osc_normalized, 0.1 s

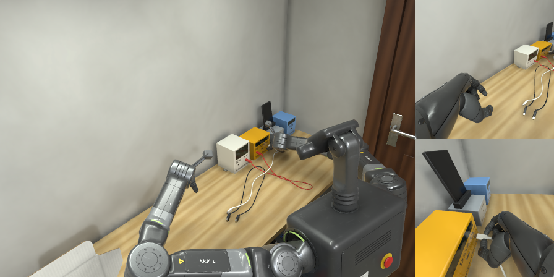R 734 -357 29, 65 12 -75, 14 -99 -4, 2, tips 18 34 106, 18 57 108, 7 45 62, -10 43 56, -22 41 51. L 485 221 232, 8 -38 -92, -100 1 -9, 14, tips 15 -27 124, 16 -68 126, 7 -43 74, -10 -40 66, -21 -39 60. Base. Camera -401 651 1012, 74 -43 -52, -53 -84 -7

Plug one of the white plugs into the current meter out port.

[0.004, 0.009, 0.000, 0.098, 0.033, -0.014, 0.99, 0.000, 0.000, 0.000, 0.000, 0.000, 0.000, 0.000, 0.000, 0.000, 0.000, 0.000, 0.000, 0.000, 0.000, 0.000, 0.000, 0.000, 0.000, 0.000, 0.000, 0.000, 0.71, 0.000, 0.000, 0.000, 0.000, 0.000, 0.000, 0.000, 0.000, 0.000, 0.000, 0.000, 0.000, 0.000, 0.000, 0.000, 0.000, 0.000, 0.000]
